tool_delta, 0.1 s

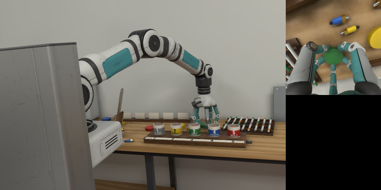R 264 411 1311, 0 100 0, 5 0 100, 48, tips 0 -32 146, 31 -10 146, 19 26 146, -19 26 146, -30 -9 146. Base. Camera 427, -2 18 98, 100 9 0

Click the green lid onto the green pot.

R500499484501501499485t500515494i480507491m487482490r513483491l519506491 B500500500
